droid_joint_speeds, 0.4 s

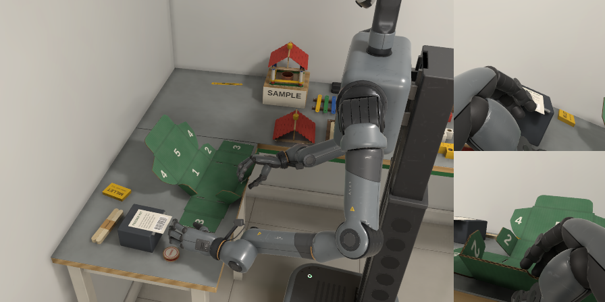R joints -30 8 -38 105 16 4 5, 404 14 38, 45 61 -66, 83 -1 56, 27, tips 17 25 124, 25 68 125, 6 69 124, -14 68 121. L joints -15 42 -24 93 44 22 53, 519 303 69, 62 -70 -35, -78 -53 -32, 51, tips 17 -13 123, 27 -80 125, 6 -80 124, -16 -81 121. Torso joints 753. Base. Camera 83 1265 1152, 24 -76 -61, -96 -30 -1

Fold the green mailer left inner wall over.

[0.01, 0.00, 0.00, -0.01, 0.00, 0.00, 0.00, 0.79, 0.000, 0.011, 0.000, -0.002, -0.015, 0.000, 0.000, -0.011, 0.000, 0.000, -0.010, 0.000, 0.00, 0.00, 0.00, 0.00, 0.00, 0.00, 0.00, 0.47, 0.000, 0.000, 0.000, 0.000, 0.000, 0.000, 0.000, 0.000, 0.000, 0.000, 0.000, 0.000, 0.000, 0.000, 0.000, 0.000]
